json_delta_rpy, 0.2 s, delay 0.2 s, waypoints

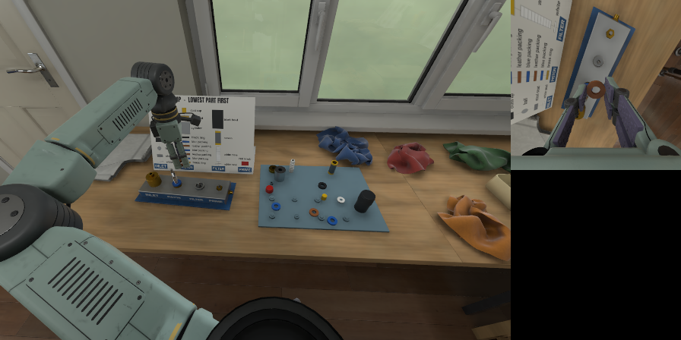R 656 354 905, 0 -1 -100, -88 -48 1, 29. Base. Camera 236 18 1321, 70 16 -69, 22 -98 0

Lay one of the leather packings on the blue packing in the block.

{"arm": {"position": {"x": -0.7, "y": 51.5, "z": -26.4}, "rotation": {"roll": 0.5, "pitch": -0.3, "yaw": -0.3}, "grip": 0.16}, "base": {"forward": 0.3, "left": -0.6, "turn_left": 0.0}}
